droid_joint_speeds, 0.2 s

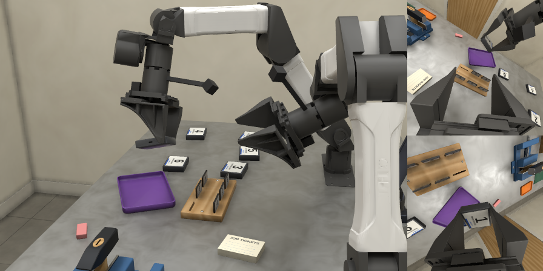R joints 21 35 54 77 70 33, 435 -67 155, 8 39 -91, 15 90 40, 54. L joints 83 20 95 57 152 -84, 275 -47 188, 88 4 -47, 17 -96 23, 75. Camera 189 864 512, 17 -92 -34, -99 -17 -3

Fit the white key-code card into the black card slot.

[0.09, 0.01, 0.25, -0.43, 0.52, -0.89, 0.41, 0.00, 0.00, 0.00, 0.00, 0.00, 0.00, 0.00]
